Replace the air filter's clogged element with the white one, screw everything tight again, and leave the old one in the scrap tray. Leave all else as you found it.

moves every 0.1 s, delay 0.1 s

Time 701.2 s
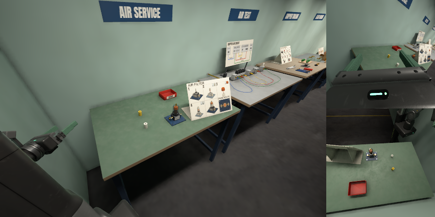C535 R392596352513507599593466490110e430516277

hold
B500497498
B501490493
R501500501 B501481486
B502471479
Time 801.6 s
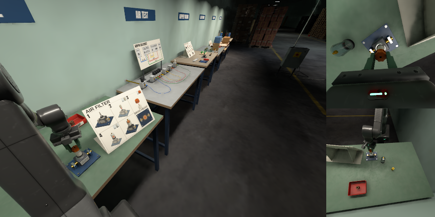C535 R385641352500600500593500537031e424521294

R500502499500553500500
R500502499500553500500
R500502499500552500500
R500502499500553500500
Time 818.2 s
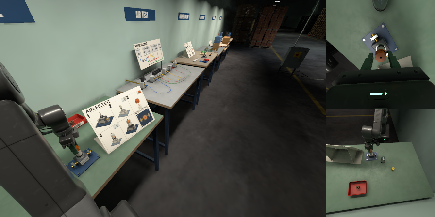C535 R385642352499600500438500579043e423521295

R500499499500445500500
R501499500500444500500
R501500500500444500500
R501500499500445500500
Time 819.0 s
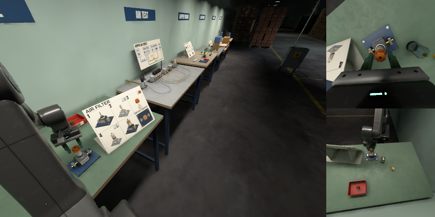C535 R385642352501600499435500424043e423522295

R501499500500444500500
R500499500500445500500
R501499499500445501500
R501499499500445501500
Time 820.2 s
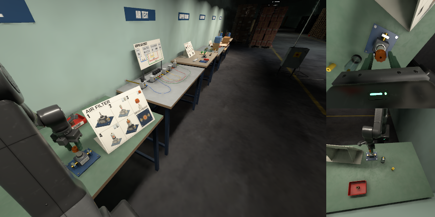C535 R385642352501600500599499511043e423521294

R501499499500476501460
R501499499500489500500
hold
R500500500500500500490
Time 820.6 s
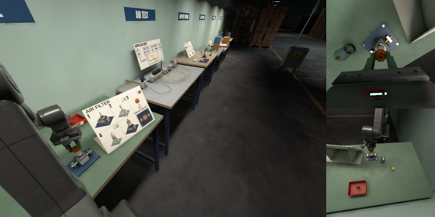C535 R385641352500600500591500542032e423521294

R500500500500500500490
R500500500500500500490
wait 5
R500500500500523500500
R500500500500546500500
R500500500500554500500
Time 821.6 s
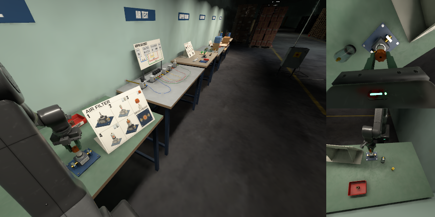C535 R385641352500600500598500520031e423521295

R501500500500555500500
R501500499500555500500
R501500499500555499500
R501500499500555499500
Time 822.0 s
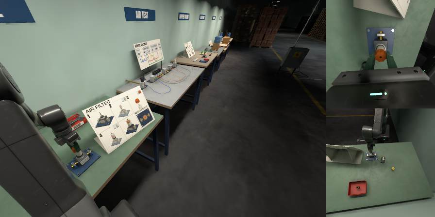C535 R385642352500600500587500451031e423521294

R501500499500554500500
R501500499500554500500
R501500499500554500500
R501500499500554500500
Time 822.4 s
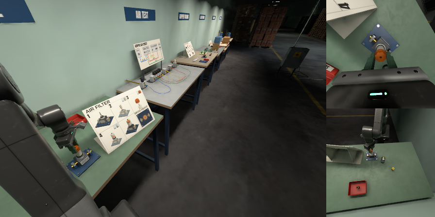C535 R385642352500600500514500401031e423521294

R501500499500554500500
R501500499500555500500
R501500499500555500500
R501500499500554500500
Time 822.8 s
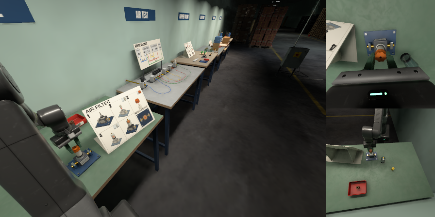C535 R385642352500600500437500423031e423521295

R501500499500554500500
R501500499500554500500
R501500499500554500500
R500500499500554500500
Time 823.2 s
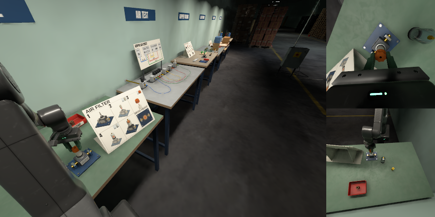C535 R385642352500600500402500483031e423521295

R500500499500554500500
R500500499500555500500
R500500499500555500500
R500500499500554500500
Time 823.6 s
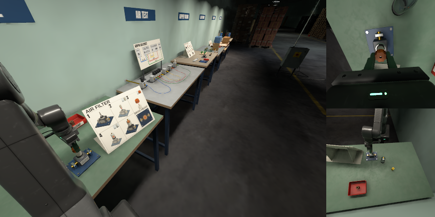C535 R385642352500600500420500560031e423521295

R500500499500550500514
R500500499500532500512
hold
hold
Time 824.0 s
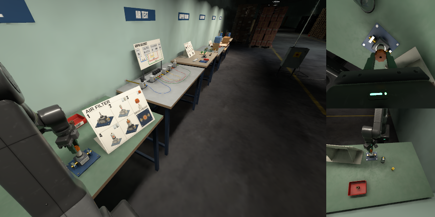C535 R385642352500600500477500597031e423521295

hold
hold
R501499499500496500500
R501499499500477501500
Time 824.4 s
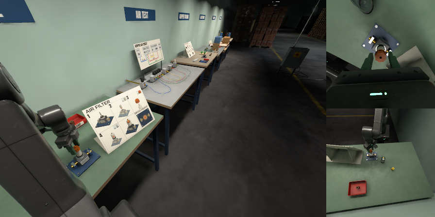C535 R385642352500600500476500597043e423522295

R501499499500456501500
R501499499500447500500
R500500500501445500500
R500500500500444500500
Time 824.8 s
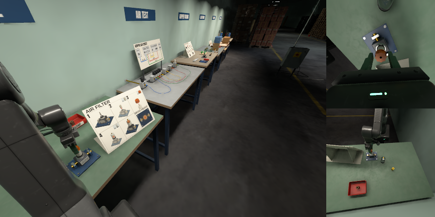C535 R385642352500600500423500563043e423521295

R501499499500444500500
R501499499500445500500
R501499499500445500500
R501500499500445500500
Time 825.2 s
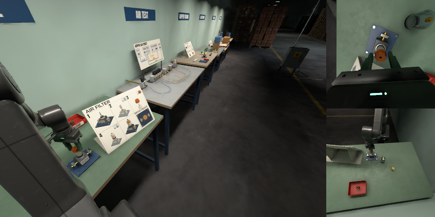C535 R385642352500600499401500485043e423521295

R501500499500445500500
R500499499500445500500
R500499499500445500500
R501499500500444500500
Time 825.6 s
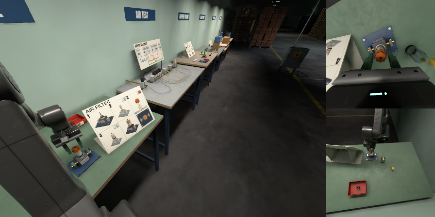C535 R385642352500600499436500423043e423522295

R501500500500444500500
R501500499500445500500
R500499499500445500500
R500499499500445500500
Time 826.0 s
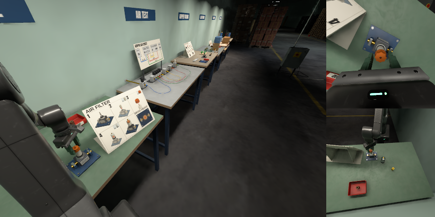C535 R385642352501600500524499403043e423522295

R501499499500445500500
R501500499500444501500
R501499500500444501500
R501499500500445500500
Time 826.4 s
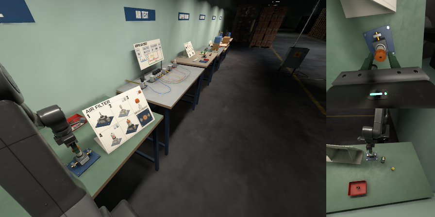C535 R385642352500600500588500453043e423521295

R500499499500448500460
R500500499500461500460
R501500499500477500460
R501499499500489500500
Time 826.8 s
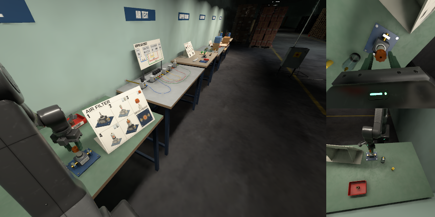C535 R385642352500600500599500514043e423522295

R500499499500496501468
hold
hold
R500499499500501500500
hold
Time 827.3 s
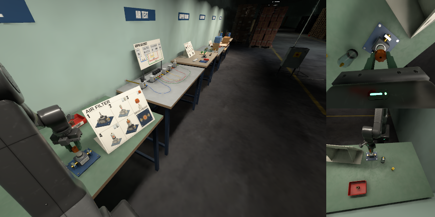C535 R385642352500600500597500524031e423521295

hold
R501499499501523500500
R501499499501545500500
R501499499500554500500
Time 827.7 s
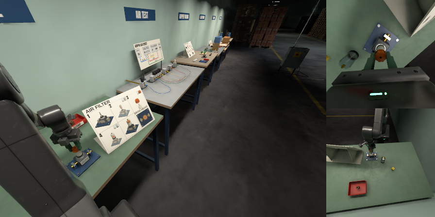C535 R385642352500600500600500500031e423521294

R501499499500554500500
R501499499500554500500
R501499499500555500500
R501499499500555500500
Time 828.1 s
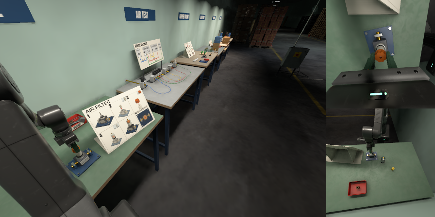C535 R385642352500600500569500427031e423521294

R501499499500555500500
R501499499500555500500
R501499499500554500500
R501499499500554500500
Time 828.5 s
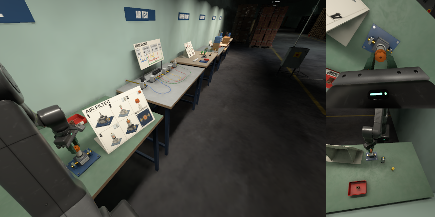C535 R385642352500600500503500400031e423522295

R501499499500555500500
R501499499500555500500
R501499499500554500500
R501499499500554500500
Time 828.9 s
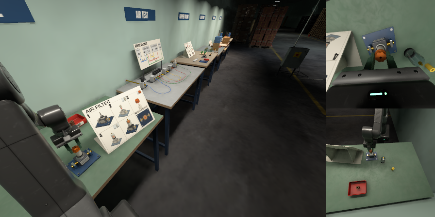C535 R385642352500600500422500437031e423522295

R501499499500555500500
R501499499500555500500
R500499499500554500500
R500499499500554500500
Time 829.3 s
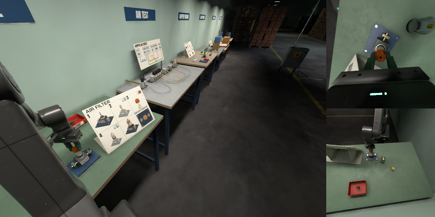C535 R385642352500600500401500514031e423522295

R500499499500555500500
R500499499500555500500
R500499499500553500500
R500499499500544500500
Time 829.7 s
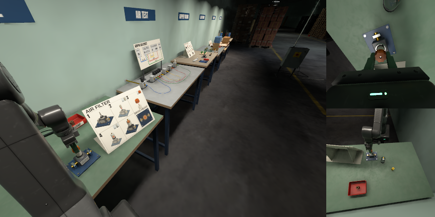C535 R385642352500600500442500582031e423522295

R500499499500534500500
R500499499500525500500
R500499499500518500500
R500499499500513500500
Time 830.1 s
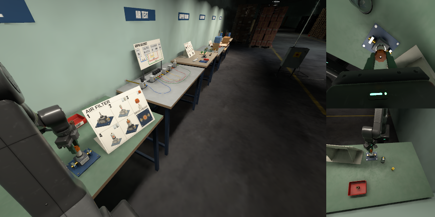C535 R385642352500600500484500599031e423522295

R500499499500510500500
hold
hold
R501499499500502500524
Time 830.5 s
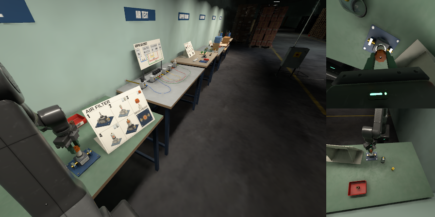C535 R385642352500600500494500600031e423522295

hold
hold
hold
hold
hold
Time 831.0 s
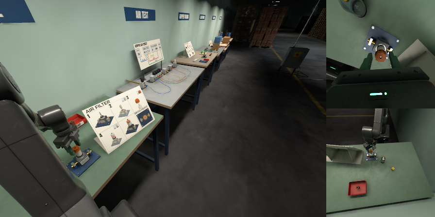C535 R385642352500600500495500600055e423521295

hold
hold
R500492499500487500500
R500484499500471501500
R498479498500459501500
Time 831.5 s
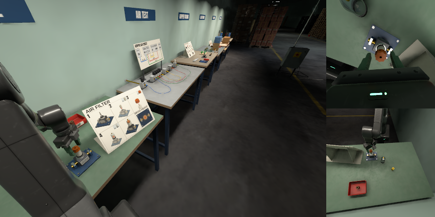C535 R385641352500600500488500599055e424521294

R496478497500451500516
R489485493501447500500
R481493489500446500500
R475500486500446500500
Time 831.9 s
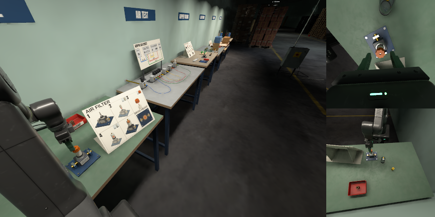C535 R381633350499600500420499560069e425519290

R472505484500446500500
R471507483500446500500
R471507483500446500500
R471506483500446500500
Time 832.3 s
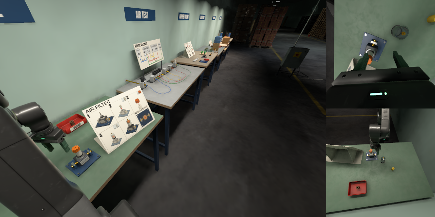C535 R369635343500600500401500483071e419521289

R471506484499447500500
R472506485499449500500
R475505486500453501500
R482503489500465501500
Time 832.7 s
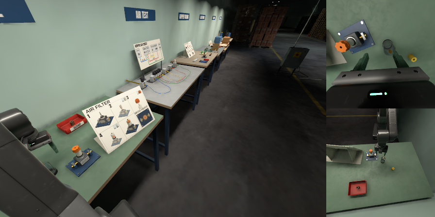C535 R356638337501600499442500418071e411524288

R488502492500477500500
R495501496500488500500
hold
R501499500
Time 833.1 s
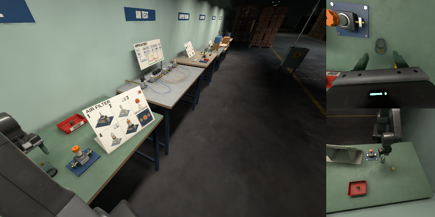C535 R351639334501600500469500405071e409525287

hold
hold
hold
hold
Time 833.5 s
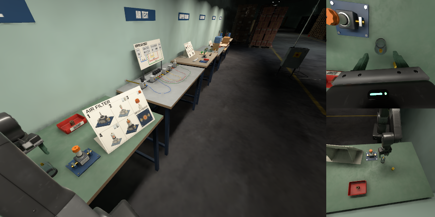C535 R351639334501600500469500405071e409525287

hold
R501512499
R501526499
R501537500
R500540500500500501500
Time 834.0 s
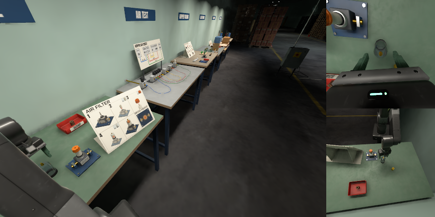C535 R351649334501600500469500405071e404529290

R501533500
R501520499
R502509499
hold
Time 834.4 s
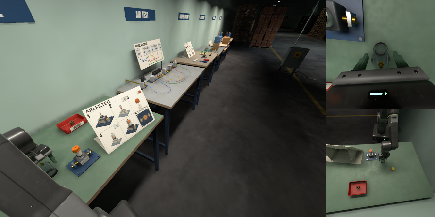C535 R351659334500600500469500405071e399533292

R501499500
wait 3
R501499499500500500460
R501499499500500500460
R501500500500500500460
hold
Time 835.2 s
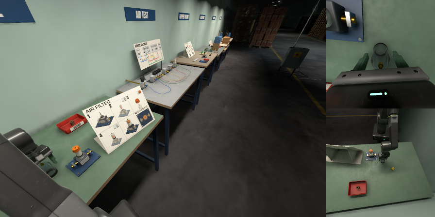C535 R351659334500600500469500405061e399533292

R501499500500500500460
R501499499500500500490
R501499499500500500490
R501499500500500500490
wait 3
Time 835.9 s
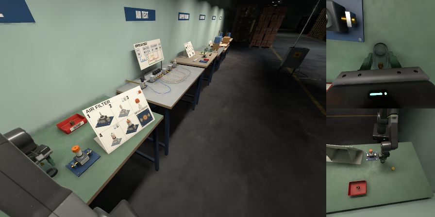C535 R351659334500600500469500405046e399533293

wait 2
R500489499500490500500
R500478500501479500500
R501468500501469501500
R502463501500463500500
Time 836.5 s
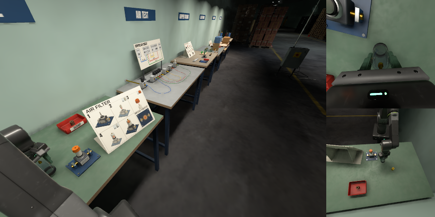C535 R351651334500600500497500400046e404529290

R503465503500465500500
R503474505500472500500
R503486504500484500500
hold
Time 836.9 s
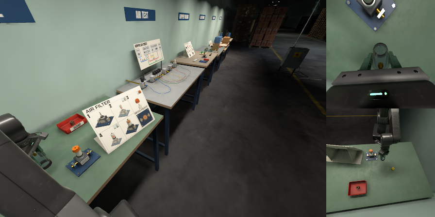C535 R352640336500600500537500407046e409526288

hold
hold
R504489505500487500500
R508478513500473500500
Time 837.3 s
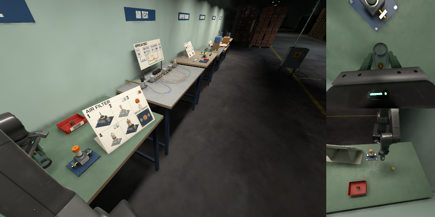C535 R353638337500600500544500410046e410525288

R515471523500462500500
R520470531500455500500
R525472531500452500500
R530477525500450500500
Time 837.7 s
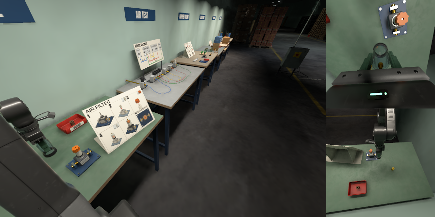C535 R359627347500600500585500447046e415523290

R535485515500449500500
R540491507501450500500
R542496501501452500500
R539500498500456499500
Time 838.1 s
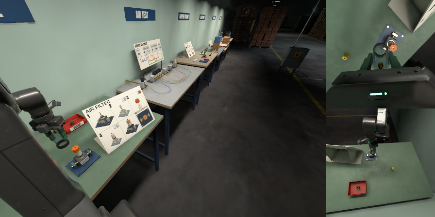C535 R376622353499600500596501527046e427519289

R528507497500469499500
R516510498500482500500
R506507499500492500500
R502502499
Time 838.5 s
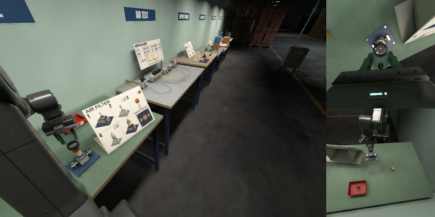C535 R385625353500600500583500556046e430518288

hold
hold
hold
R500511499
R499524499
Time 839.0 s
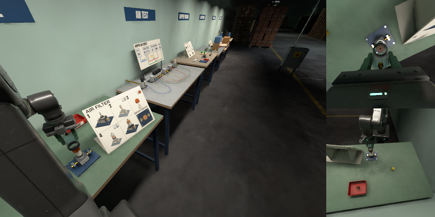C535 R385627353500600500583500556046e429518289

R499532499
R500533499501500500500
R501528499
R501521499
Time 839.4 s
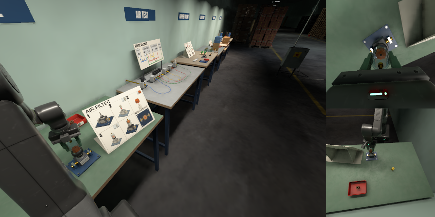C535 R384641352500600500583500556046e423521294

R501513499
R501508499
hold
hold
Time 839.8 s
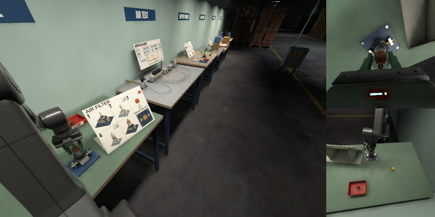C535 R384645352500600500583500556046e421522296

R500501500500522500500
R500501500500544500500
R500501500500553500500
R500501500500554500500
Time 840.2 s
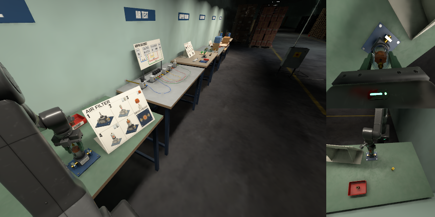C535 R385645352500600500600500508046e421522296

R501501500500553500500
R501501500500553500500
R501501500500554500500
R501501499500554500500
